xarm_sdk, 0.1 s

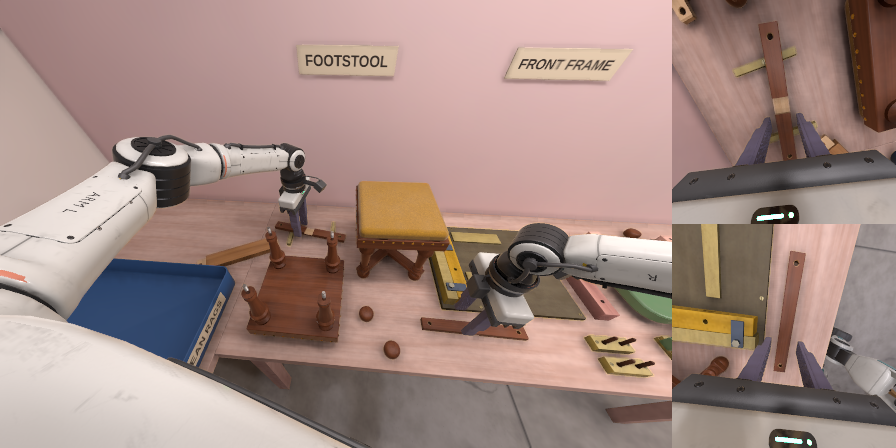R 439 -187 791, 0 0 -100, -97 -24 0, 47. L 598 313 762, -1 0 -100, -100 -7 1, 46. Base. Camera 146 27 1314, 66 23 -72, 33 -94 0
right.set_servo_cartesian([439.1, -186.6, 791.4, 179.9, 0.3, -76.2])
right.set_gripper_position(310)
left.set_servo_cartesian([598.0, 313.0, 761.9, 179.5, 0.1, -85.7])
left.set_gripper_position(308)
base.move(0.0, 0.0, 0.0)

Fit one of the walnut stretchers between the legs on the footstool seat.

right.set_servo_cartesian([440.1, -190.8, 766.6, 180.0, 0.2, -76.2])
left.set_servo_cartesian([598.6, 312.3, 751.3, 179.7, 0.1, -85.7])
base.move(-0.1, 0.1, 0.0)
